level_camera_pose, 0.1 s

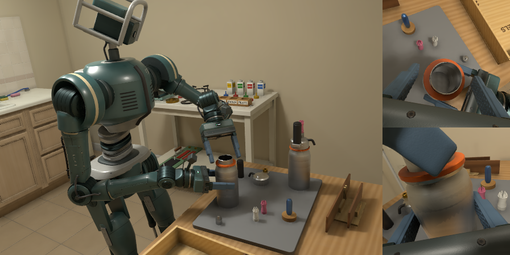R 80 528 977, 98 16 6, 6 0 -100, 75. L 72 443 980, 17 79 -58, -96 -1 -30, 83. Base. Camera 631, -3 32 95, 100 9 0
R520632494598516506506500400075 L518611495517579442404499470083 B500500500

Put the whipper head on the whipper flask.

R520632494599516506506500400066 L521607500515583447404501474083
